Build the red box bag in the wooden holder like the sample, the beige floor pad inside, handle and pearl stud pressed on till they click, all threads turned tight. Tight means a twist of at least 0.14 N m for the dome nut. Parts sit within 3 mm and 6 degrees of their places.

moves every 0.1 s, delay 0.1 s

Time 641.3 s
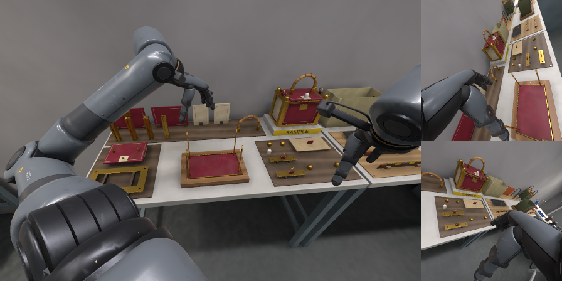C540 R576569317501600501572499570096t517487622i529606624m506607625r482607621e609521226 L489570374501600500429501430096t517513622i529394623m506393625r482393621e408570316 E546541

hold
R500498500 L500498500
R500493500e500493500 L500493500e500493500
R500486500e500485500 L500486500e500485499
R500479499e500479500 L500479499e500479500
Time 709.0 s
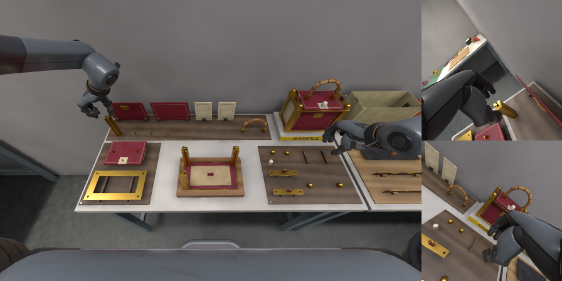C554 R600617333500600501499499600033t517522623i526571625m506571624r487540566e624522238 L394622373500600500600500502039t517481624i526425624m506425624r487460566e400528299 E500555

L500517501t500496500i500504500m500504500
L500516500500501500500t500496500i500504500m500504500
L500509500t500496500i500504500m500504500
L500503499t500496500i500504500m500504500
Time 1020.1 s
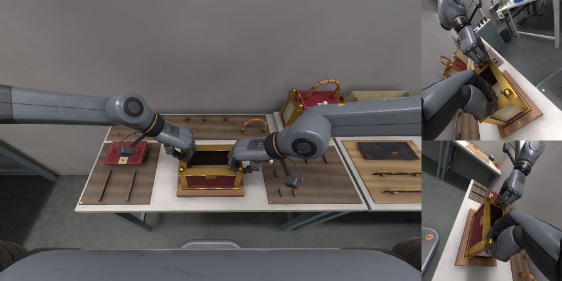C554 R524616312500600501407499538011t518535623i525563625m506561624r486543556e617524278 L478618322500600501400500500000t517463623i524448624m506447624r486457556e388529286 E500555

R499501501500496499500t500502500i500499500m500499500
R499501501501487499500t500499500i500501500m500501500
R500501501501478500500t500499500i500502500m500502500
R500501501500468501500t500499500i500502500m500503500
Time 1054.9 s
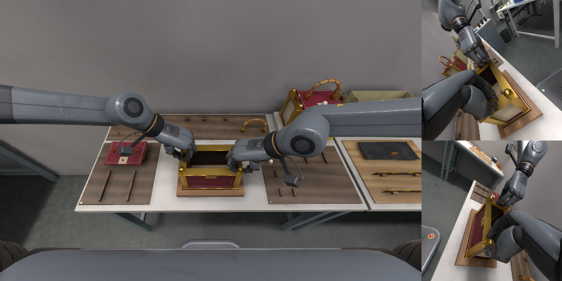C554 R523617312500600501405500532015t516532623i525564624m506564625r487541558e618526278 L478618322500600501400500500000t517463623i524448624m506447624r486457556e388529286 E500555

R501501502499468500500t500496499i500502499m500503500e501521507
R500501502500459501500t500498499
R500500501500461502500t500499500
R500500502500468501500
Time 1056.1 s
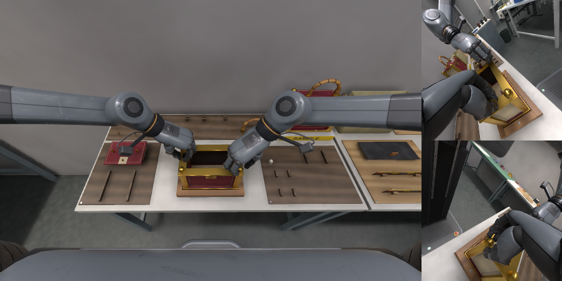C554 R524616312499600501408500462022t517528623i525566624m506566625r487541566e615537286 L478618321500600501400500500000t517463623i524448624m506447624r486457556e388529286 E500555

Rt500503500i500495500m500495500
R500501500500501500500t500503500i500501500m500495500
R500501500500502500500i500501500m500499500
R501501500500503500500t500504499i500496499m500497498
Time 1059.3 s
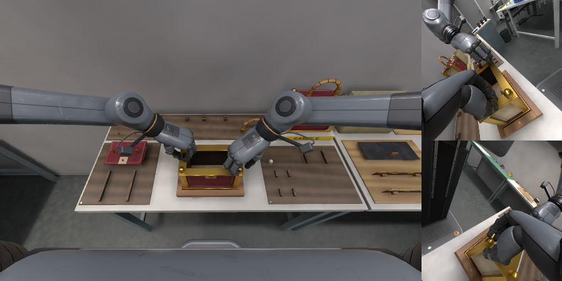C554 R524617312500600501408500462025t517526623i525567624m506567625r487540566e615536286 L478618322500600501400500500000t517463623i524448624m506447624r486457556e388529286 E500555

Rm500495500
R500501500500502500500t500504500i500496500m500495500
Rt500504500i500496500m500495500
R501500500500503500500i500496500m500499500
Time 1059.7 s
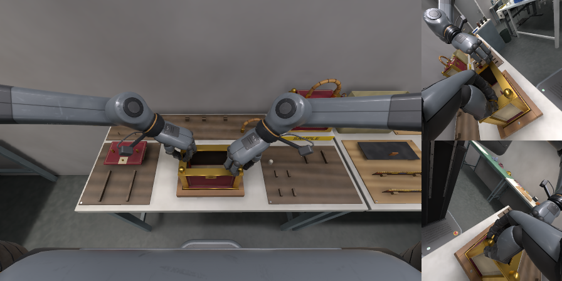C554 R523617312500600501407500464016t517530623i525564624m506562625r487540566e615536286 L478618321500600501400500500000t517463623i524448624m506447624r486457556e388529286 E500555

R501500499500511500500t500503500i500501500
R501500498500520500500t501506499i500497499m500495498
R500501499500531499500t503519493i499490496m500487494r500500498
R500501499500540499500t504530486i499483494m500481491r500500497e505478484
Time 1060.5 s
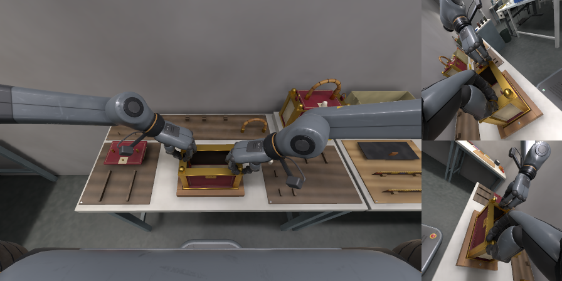C554 R523617310500600501406499533009t514535622i524555622m506566627r487540562e618526278 L478618322500600501400500500000t517463623i524448624m506447624r486457556e388529286 E500555

R502501505t507521492i500499499m500480490r500500497
Rt505518493i500501500m500481491
Rt503514495m500483492r500500498
R503501507500501498500t501505498i500499500m500493497r500501500
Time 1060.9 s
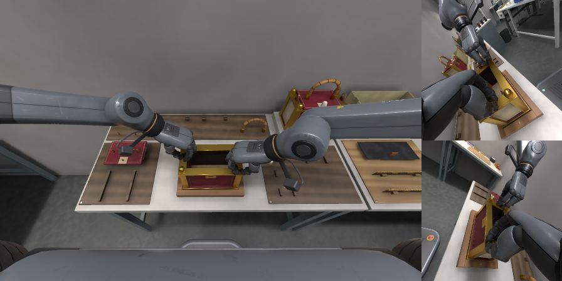C554 R523617310499600501407499536008t518537622i524555622m506566627r487540559e618525278 L478618322500600501400500500000t517463623i524448624m506447624r486457556e388529286 E500555

R504501510500500498500t499499500i500499500m500501500r500500501
Rt499498500i500500499
R504502509501499499500t499498500i500501500m500502500
R504502509501491499500t499498500i500501500m500502500
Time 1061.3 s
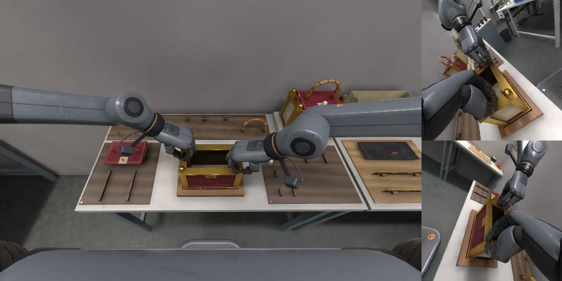C554 R523617311500600500406500535011t518534622i524557622m506568627r487540560e618525279 L478618322500600501400500500000t516463623i524448624m506447624r486457556e388529286 E500555

R503502508501481499500t499496500i500504500m500505499r500500501
R503502508500469499500t499494501i501508501m500502498r500500504
R502502507500460500500i501509501m500499498r500500505
R501501505500460501500t500496501i501507501r500500505
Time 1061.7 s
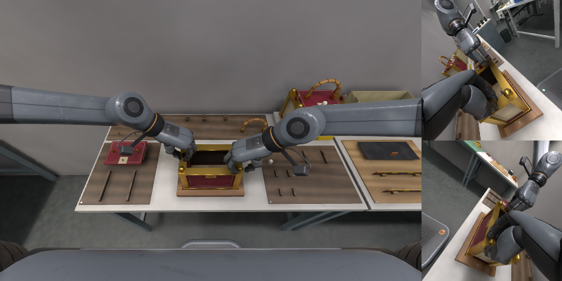C554 R524617312502600501400502502022t517529623i525565624m506571626r487540562e618529280 L478618322500600501400500500000t517463623i524448624m506447624r486457556e388529286 E500555

R500500502500467501500i500504501m500498499
R499500501499480501500
R499500501499492500500i500498500m500499499r500500501
R500500501m500499500
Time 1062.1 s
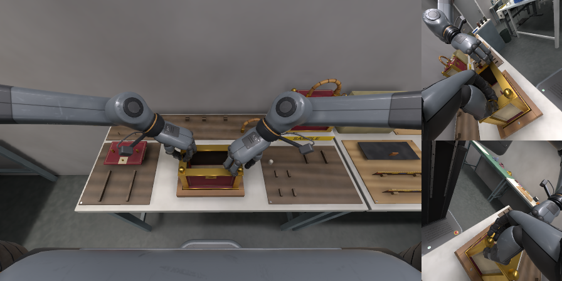C554 R524617312500600501407500462026t517527623i526571625m506568625r487540566e615535286 L478618321500600501400500500000t517463623i524448624m506447624r486457556e388529286 E500555

Ri500497500
Ri500499500m500499500
R499500500t500506500i499494500m500495500
R498500499501501501500t500509500i500495500
R499500499t500503500i500499500m500495500
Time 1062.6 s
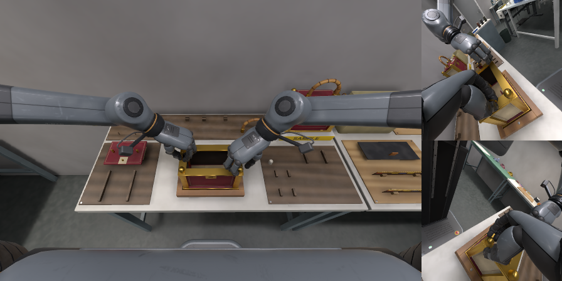C554 R524617312501600501408501462022t517528623i525567625m506566625r487540567e614535287 L478618321500600501400500500000t517463623i524448624m506447624r486457556e388529286 E500555

R500501500500502500500t500503500i500502500m500495500
Rt500503499i500496499m500498499
R500500500499501500500t502518494i499489497m500492496r500500498
R500500500500501500500t503522492i499487496m500490495r500500497
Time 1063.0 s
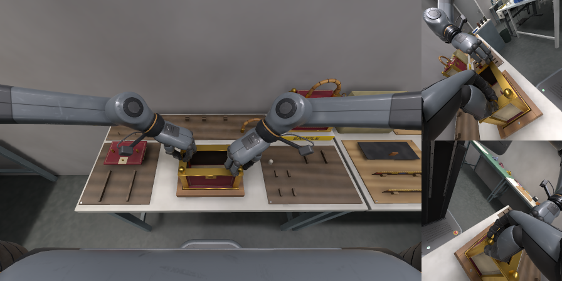C554 R523617312500600502407501464015t517532623i525565625m506562625r487540567e615535286 L478618321500600501400500500000t517463623i524448624m506447624r486457556e388529286 E500555

R500500500500502500500t503522492r500500497
Rt504524490i499487496m500488495r500500497
R500500500500501500500t504526489i499486495m500488494r500500497
R500500500500502500500t504526488r500500497
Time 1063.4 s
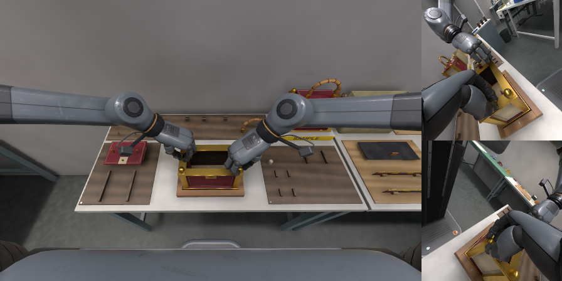C554 R524617312500600501406501466011t516535623i525563624m506561624r487540563e615535286 L478618321500600501400500500000t517463623i524448624m506447624r486457556e388529286 E500555

Rt505529487i499484494m500486493r500500497
R499499499500507500500t504524490i499487496m500488495r500500497
R499499499500514500500t505526488i499486495m500487494
R500499500500521501500t506529486i499485494m500486493r500501498
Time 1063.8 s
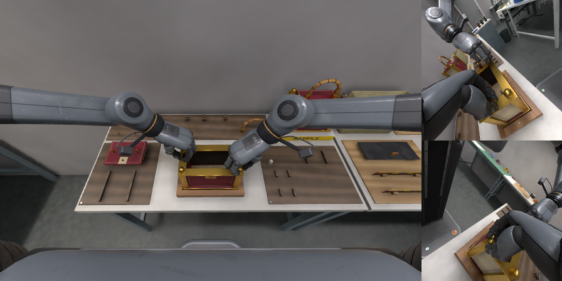C554 R524617311500600502404501471010t516535623i525562624m506561624r487540559e616534284 L478618321500600501400500500000t517463623i524448624m506447624r486457556e388529285 E500555

R500500500500526501500t507529487
R499499500500529500500t508527488i499486495m500486493r500501499
R499499501500530500500r500501499
R500499501500526500500
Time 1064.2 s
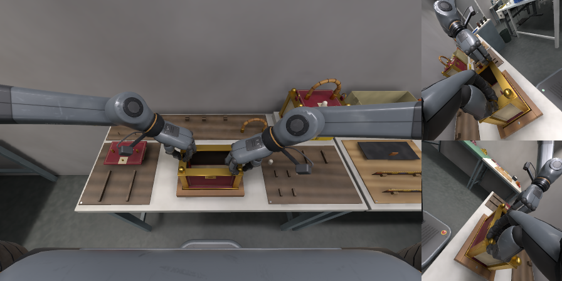C554 R523617311500600502400500506010t512536622i525561624m506562624r487541557e618531279 L478618322500600501400500500000t517463623i524448624m506447624r486457556e388529286 E500555

R500499501500521500500t511526489i499489496r500501499
R500499502499513500500t512525489
R500499502499506501500m500485493r500501500
Rt513525489
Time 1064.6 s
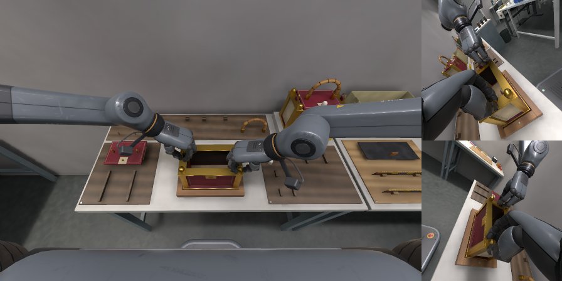C554 R523617311500600502406500535010t511536622i525560624m506562624r486542556e618526278 L478618322500600501400500500000t517463623i524448624m506447624r486457556e388529286 E500555

R501500502500501500500
hold
Rt511522491i499491497m500487494 Lt506468484i499517492m500516491
Rt504509497i500496499m500495498 Lt503486495i500507497m500507496
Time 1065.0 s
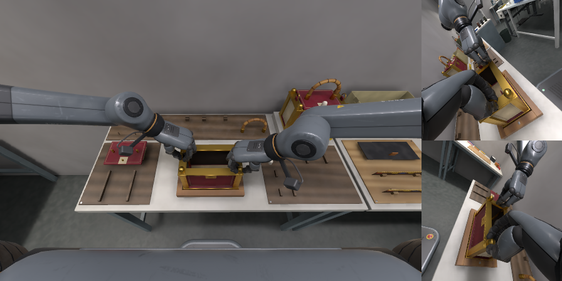C554 R523617311500600502407499536010t514535622i525561624m506563624r486543556e618526278 L478618322500600501400500500000t517463623i524448624m506447624r486457556e388529286 E500555

R500499502500500500500t498500500i500501500m500501500 L499504501500498500500t500501500i500499500m500500501
Rt498499500i500501500 Li500499500m500499500
R501500502500501500500t499499500i500502500m500501500 L499504501499500500500t500501500i500498500m500499500
Rt499499500i500502500m500502500 Lt500501500i500498500m500498500
R500500501499500500500t500496500i500503500m500504500 L499504501500499500500t500504500i500495500m500495500r500500501
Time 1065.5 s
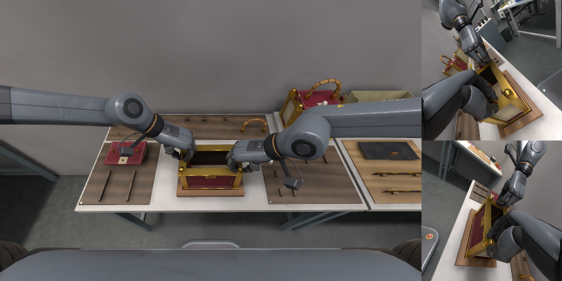C554 R523617311500600502407499536015t512533623i525563624m506564625r486543556e618526278 L478618322500600501400500499003t516465623i524446624m506445624r486457556e388529286 E500555

R500492501t502490500i501509500m500507500r500499504 Lt501510500i501487500m500486500r500501505
R500482500t504491501i501509500m500505500r500499505 L499502501500500501500t501514500i502479501m500478500
R504470500500498500500i500505500r500499505 L499494500t500509500i502477501m500479500r500501505
R509462500500494500500i500499500r500499505 L500481500500501500500i501492501m500492501r500501505
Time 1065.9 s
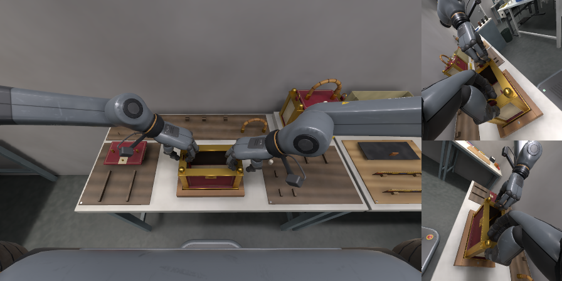C554 R523613311500600501407499536030t514525623i526571624m506571625r487542560e619525275 L478619321500600501400500499025t517474623i525434624m506433624r487458560e388529285 E500555

R519469499500485500500t501499500i500498500r500499505 L502468501500504500500i500501501m500502501r500501504
R530484499500476500500t501500500r500499504 L504460502500507500500m500505501r500501504
R537495501500471500500 L509468506500515500500i500503500
R540499502499468500500 L515485511500526500500
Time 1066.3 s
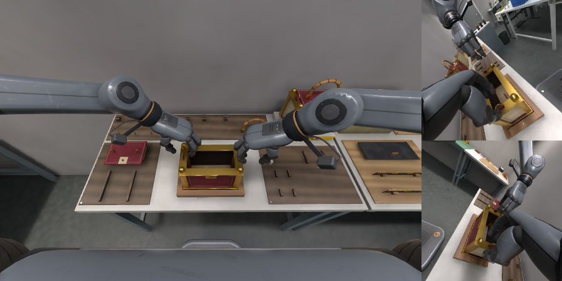C554 R531601311500600502401500516032t516523624i526571624m506571625r487541566e623525263 L479606322500600501400500504036t517479623i526427625m506426625r487459565e387525283 E500555

R541500503499467500500 L518498515499533500500
R542499503500466500500 L519503516499534500500
R542499502500466500500 L519504514500534500500
R542499500499466499500 L519503513501535500500
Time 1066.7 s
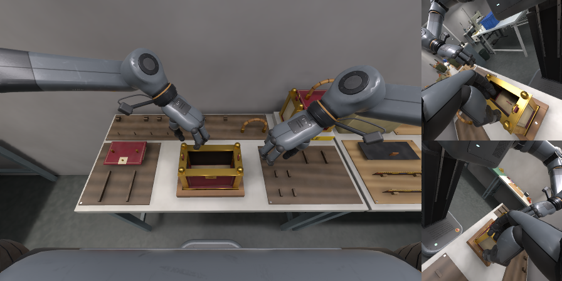C554 R549600311499600502405500468032t516523624i526571624m506571625r487540566e624525259 L486603327500600500412500547035t517479623i526428625m506428625r487459567e397528296 E500555

R541499500499467499500 L519503513501535501500
R541499501499467499500 L519504514500535501500
R542500502500466498500 L519505514500535500500e550506524
R542500502500466498500 L518505514501534500500
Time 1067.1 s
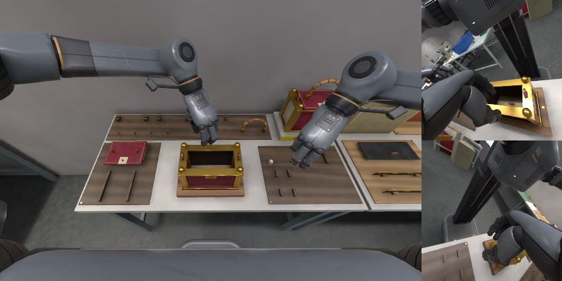C554 R566599312498600501432499427032t516523624i526571624m506571625r487540566e623526262 L494604333500600500447500585035t517479623i526428625m506428625r487459567e415533310 E500555

R541499501500467498500 L518504514501534500500
R541499500500467498500 L518505514501535500500
R537503501500470498500e498497504 L518505514501535500500
R531512501499475499500 L519505514501534501500
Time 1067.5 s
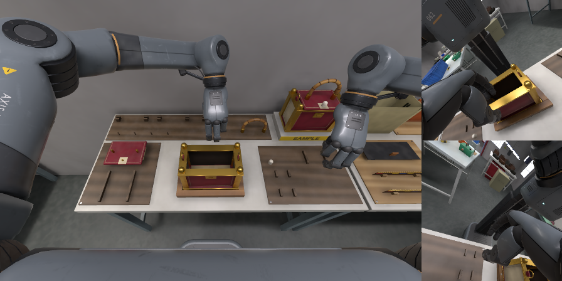C554 R584598312498600501474501403032t516523624i526571624m506571625r487540566e623526264 L502606340500600500496500600035t517479623i526428625m506428625r487459567e437536317 E500555

R521518501499483499500 L519505515501534501500
R511521500500491498500 L518506515501535500500
R504516500 L518505515501535500500
R500508500 L517505515501535500500
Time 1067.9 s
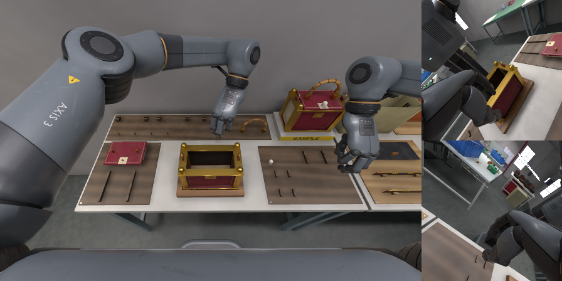C554 R593605313499600500500500400032t516523624i526571624m506571625r487540566e622527266 L510608346500600500546500589035t517479623i526428625m506428625r487459567e459539317 E500555

L517505515501535500500
L518505515501535500500
L518506515502535500500
L518506516502535500500
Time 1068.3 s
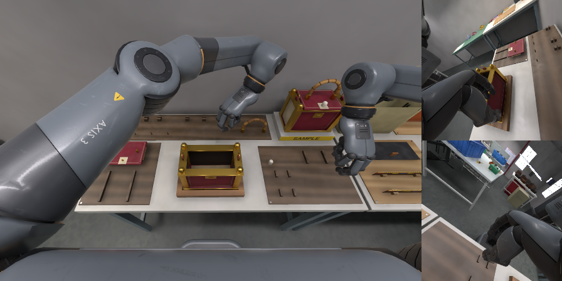C554 R593607313500600500501500400032t516523624i526571624m506571625r487540566e622527267 L518610352500600499584501554035t517479623i526428625m506428625r487459567e476542311 E500555

L518506516501535500500e517503491
Re500498499 L518505516501535499500e510503494
Re499496501 L518505516501535499500e504502498
L518505516501535499500e500500501
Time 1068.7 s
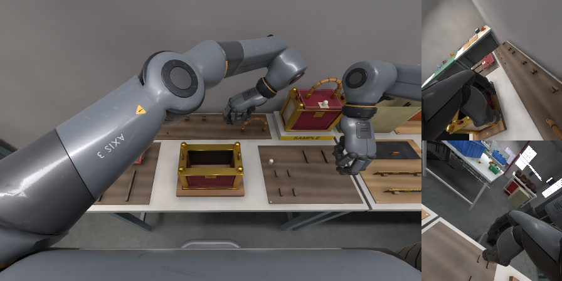C554 R593606313500600500501500400032t516523624i526571624m506571625r487540566e622527267 L526612358500600499600500505035t517479623i526428625m506428625r487459567e484543307 E500555

L518506516501535500500e495501502
Re500501501 L518505517502535499500e492500505
L518505516501535499500e488500507
Re501502499 L518505516501535499500e486503508
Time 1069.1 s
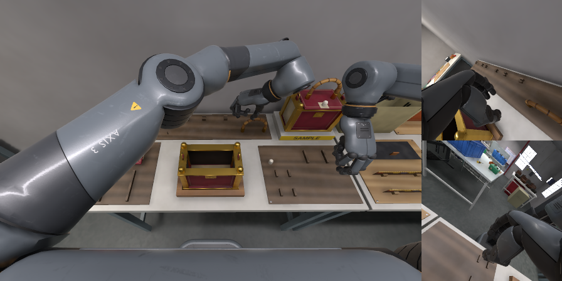C554 R593606313500600501501501400032t516523624i526571624m506571625r487540566e622527267 L533614365499600500589500455035t517479623i526428625m506428625r487459567e484544308 E500555

L518505516501535499500e485501508
L519504516501535499500e486498507
L518505515501535499500e485501507
L519506515500535499500e485502506
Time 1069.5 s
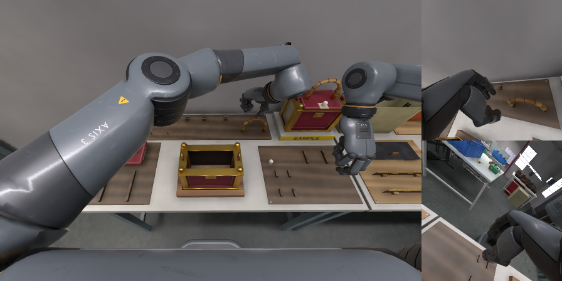C554 R593606313500600501501501400032t516523624i526571624m506571625r487540566e622527267 L541617371499600500556501417035t517479623i526428625m506428625r487459567e479544310 E500555

L517509515500533498500
L515515513500529498500
L510520510501521499500
L505522505501511499500
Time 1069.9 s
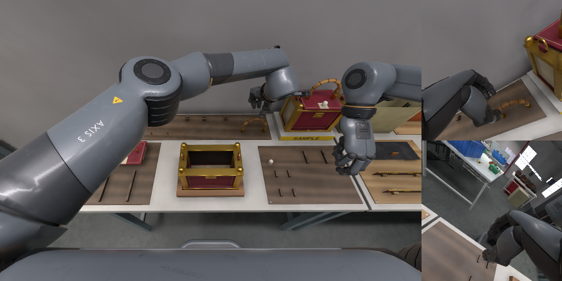C554 R593606313500600501501501400032t516523624i526571624m506571625r487540566e622527267 L548621377499600499511500401035t517479623i526428625m506428625r487459567e476547312 E500555

L502518502
hold
hold
hold
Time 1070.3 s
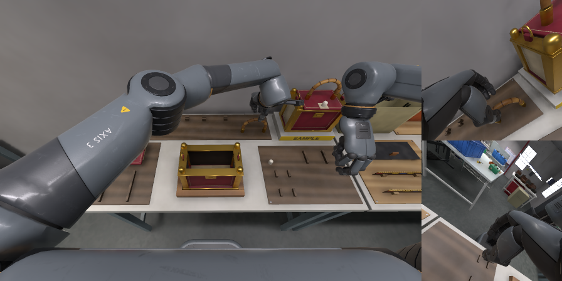C554 R593606313500600501501501400032t516523624i526571624m506571625r487540566e622527267 L550628378499600500501500400035t517479623i526428625m506428625r487459567e476552311 E500555

hold
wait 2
R500499499
hold
hold
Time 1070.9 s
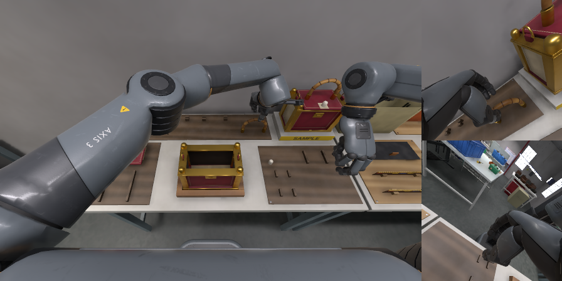C554 R593606313500600500501500400032t516523624i526571624m506571625r487540566e622527266 L550628378499600500501500400035t517479623i526428625m506428625r487459567e476552311 E500555

hold
L500508500t500496501i499505500m500506500e498510498
L499515500t500490501i499511500m500511500e498516497
L499519499t500489500i499512500m500512500
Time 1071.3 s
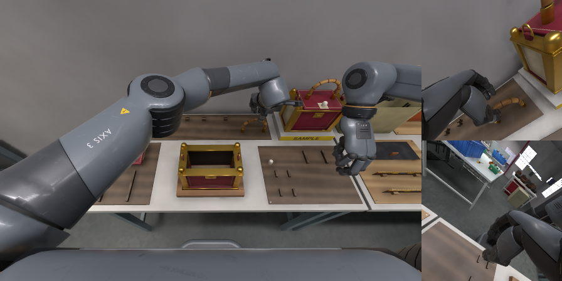C554 R593606313500600501501501400032t516523624i526571624m506571625r487540566e622527266 L550630378499600500501500400030t517477624i526431625m506431625r487459567e476554311 E500555

L500516499t500493500i499506500m500506500
L501509499t500495500i500504500m500504500
L500502500t500499499i500502499m500502499
L500500500t501489496i499507498m500507497r500500498
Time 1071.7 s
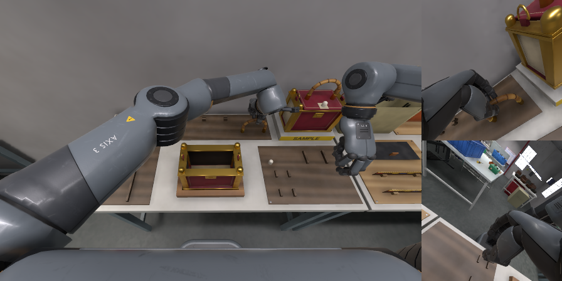C554 R593606313500600500501500400032t516523624i526571624m506571625r487540566e622527266 L550636378499600500501500400011t516468624i525440625m506440625r487459567e477558309 E500555

Lt502481492i499510496m500510495r500500497
Lt502480493i499510497
Lm500509496r500500497
Lt503481493i499510496m500510496r500500497
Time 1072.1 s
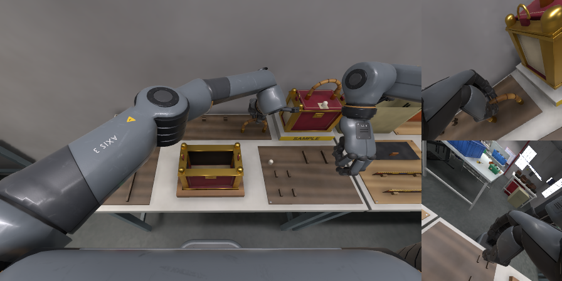C554 R593606313500600500501500400032t516523624i526571624m506571625r487540566e622527266 L550636378499600500501500400007t516466623i525442624m506442624r487459564e478558309 E500555

Lt503482493i499509496m500509496r500500497
Lt503484495i499508497m500508497r500500497
Lt502485495m500507497
Lt502486495r500499497
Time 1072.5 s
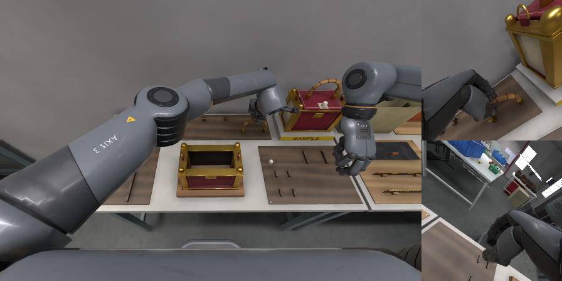C554 R593606313500600500501500400032t516523624i526571624m506571625r487540566e623527266 L550636378499600500501500400008t517466623i525442624m506442624r487459560e478558309 E500555

L500499500t502487496i499507498
L500495500m500506497r500499498
L500491499500501500500r500499499
L499492499t502488496r500499499
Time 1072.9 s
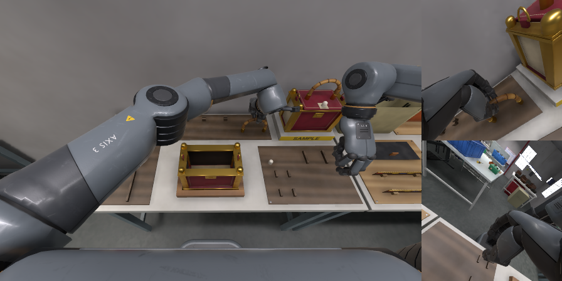C554 R593606313500600500501500400032t516523624i526571624m506571625r487540566e622527266 L550635378499600500501500400008t517466623i525442624m506442624r487458557e477558309 E500555

L499497500m500506498
Li500506498m500505498
Lt501489497
L500498500
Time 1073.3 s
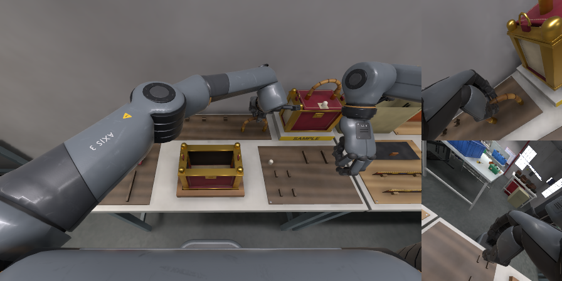C554 R593606313500600500501500400032t516523624i526571624m506571625r487540566e623527266 L550633378499600500500500400008t517466623i525442624m506442624r486457557e476557310 E500555

L500489500
L498479500500499500500
L490470497500494500500
L480466495500487500500t501490497
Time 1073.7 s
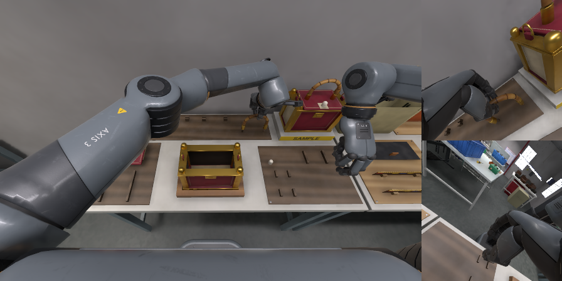C554 R593606313500600500501500400032t516523624i526571624m506571625r487540566e622527266 L549627378499600500502500400008t517466623i525442624m506442624r486457557e475554311 E500555

L465475492500478500500
L454488489500470500500
L448495488499466500500
L446496488499466500500
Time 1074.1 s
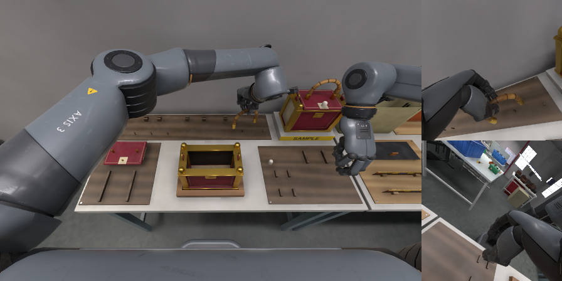C554 R593606313500600500501500400032t516523624i526571624m506571625r487540566e622527267 L534618374500600501537501407008t517466623i525442624m506442624r486457557e465545315 E500555

L446496488500466500500
L446497487499465501500
L446497487499465501500
L447497487499465501500e473504501
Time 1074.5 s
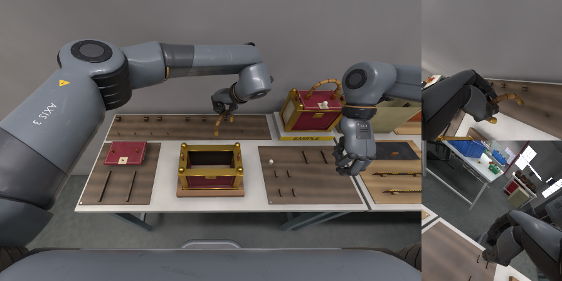C554 R593606313500600500501500400032t516523624i526571624m506571625r487540566e623527266 L511617369501600501577500436008t517466623i525442624m506442624r486457557e453543317 E500555

L447497487499465501500e472505501
Re500500500 L447498487499465501500e474495499
L446498487499465501500e476485498
L447497487500465501500e477481497
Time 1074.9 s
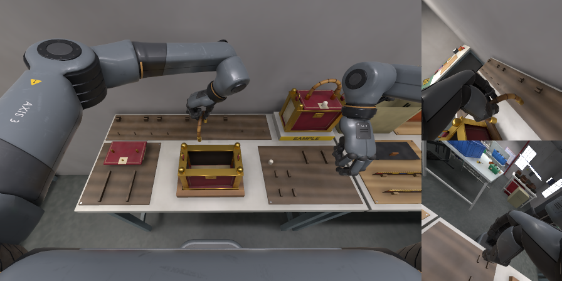C554 R593606313500600500501500400032t516523624i526571624m506571625r487540566e623527266 L489615363500600502598500482008t517466623i525442624m506442624r486457557e441543318 E500555

L447497487499465501500e475483495
L447497488499465501500e471488493
L446497488499465501500e469489491
L446497488499465500500e466493489
